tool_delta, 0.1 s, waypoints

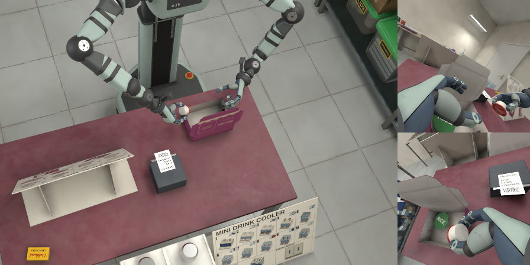R 124 1738 937, 72 42 55, 20 64 -75, 32, tips 13 17 104, 20 61 105, 6 62 105, -8 36 48. L 280 1727 1001, -93 14 -35, -35 0 94, 56, tips 13 -5 105, 20 -74 105, 5 -74 105, -9 -34 56. Base. Camera 1876, 10 90 44, 99 -11 0

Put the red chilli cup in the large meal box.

R503500507504505508486t501506499i499496499m500496499r500499501 L499500501500499501501t500501500i500500500m500500500r500500500 B500500500
